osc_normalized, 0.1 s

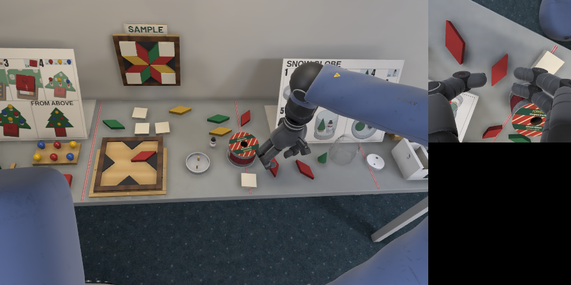R 659 -293 61, 1 -1 -100, -61 80 -1, 41, tips 0 -32 159, 15 31 160, -15 31 160. Base. Camera 78 -155 859, 59 8 -80, 23 -97 7

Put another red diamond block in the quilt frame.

[0.003, -0.002, -0.068, 0.000, 0.000, 0.000, 0.54, 0.000, 0.013, -0.003, 0.000, -0.007, -0.003, 0.000, -0.007, -0.003, 0.000, 0.000, 0.000]
